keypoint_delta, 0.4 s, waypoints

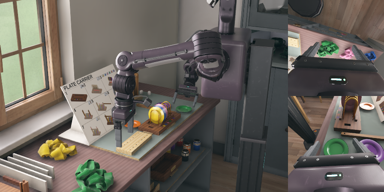R 239 913 2226, -29 53 -80, -95 -5 31, 110. L -68 687 1350, 0 100 0, -31 0 -95, 110. Base. Camera 973, 0 36 93, 100 0 0

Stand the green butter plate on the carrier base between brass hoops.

R502527506500492497502504503 L500500500500500499500500499 B500500500
